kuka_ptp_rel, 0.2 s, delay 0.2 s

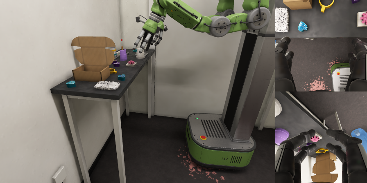R joints -15 -10 72 59 148 124 23, 549 -11 939, 30 28 -91, -69 72 0, 22, tips 18 -19 147, 18 19 147, -18 19 147, -18 -19 146. L joints 6 -12 79 54 140 118 -145, 593 255 953, 42 4 -90, -13 -98 -11, 126, tips 18 74 147, 18 -74 147, -18 -74 147, -18 74 147. Torso joints 664. Base. Camera 488 1141 1115, 13 -89 -43, -99 -14 -3

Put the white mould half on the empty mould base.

R: PTP_REL {A1 -0.62, A2 -0.83, A3 0.63, A4 0.72, A5 -0.66, A6 0.36, A7 0.25}
R: GRIP(22.3)
L: PTP_REL {A1 0.53, A2 -1.13, A3 0.67, A4 0.89, A5 0.24, A6 0.29, A7 -0.51}
SET_base({forward 35.7, left -21.5, turn_left -2.26})
